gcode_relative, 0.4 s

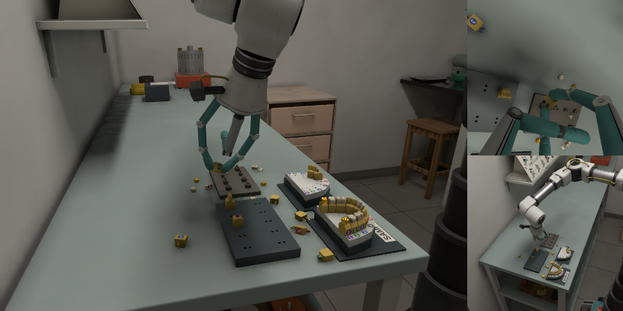R 546 -41 72, 22 -36 -91, -16 -93 33, 41, tips 0 53 154, 13 5 200, -12 6 200. Base. Camera 606 518 311, -15 -92 -36, -99 16 -1

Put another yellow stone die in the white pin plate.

G91 G1 X-65.3 Y-8.3 Z9.2 A14.6 B-2.4 C-35.3 S26.1
